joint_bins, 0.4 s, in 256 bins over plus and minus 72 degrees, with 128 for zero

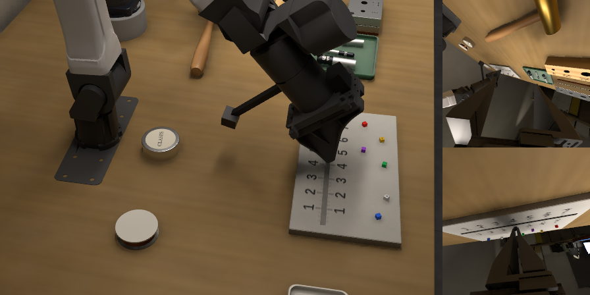R joints -3 -5 138 8 88 -3, 399 -314 31, 64 0 -77, -1 100 -1, 5. L joints 53 -32 140 22 84 19, 211 48 123, 38 -67 -64, 67 67 -31, 75. Camera 376 -957 624, -14 72 -68, 98 18 -1

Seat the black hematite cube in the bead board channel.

127 129 129 125 127 128 7 128 128 128 128 128 128 255
